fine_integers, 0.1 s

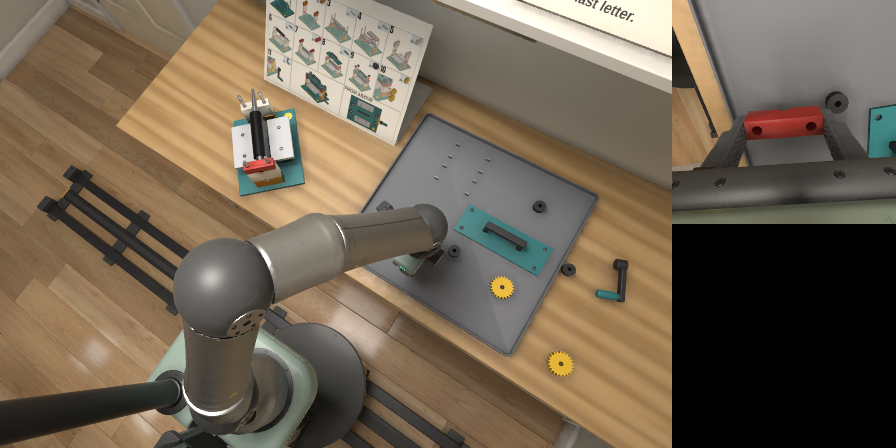R 456 -145 73, 1 0 -100, 99 -10 1, 71. Base. Camera 266 -207 958, 17 27 -95, 54 -83 -14
45646,-14510,7317,23314,20994,66,7087,0,0,0

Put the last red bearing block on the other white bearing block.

46964,-8773,8493,24132,20075,-16,5886,-5,6,0
